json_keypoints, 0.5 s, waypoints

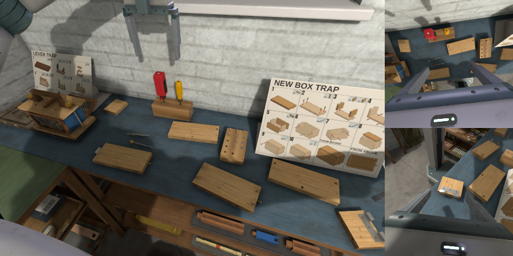R 466 -626 69, -33 63 -71, 88 47 0, 113. L 672 130 377, 0 0 -100, 0 -100 0, 128. Base. Camera 123 -168 636, 67 23 -70, 29 -96 -4
{"right": {"points": [506.1, -700.9, 153.4, 407.4, -657.1, 68.8, 525.2, -594.6, 68.7]}, "left": {"points": [672.3, 129.6, 497.1, 672.1, 55.8, 377.0, 672.0, 203.8, 377.2]}, "base": [0.0, 0.0, 0.000]}

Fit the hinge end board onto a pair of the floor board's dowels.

{"right": {"points": [475.0, -655.6, 133.3, 379.4, -585.3, 64.2, 505.2, -540.9, 64.1]}, "left": {"points": [672.3, 129.6, 497.1, 672.1, 55.9, 377.0, 672.1, 203.9, 377.3]}, "base": [0.0, -0.1, 0.000]}
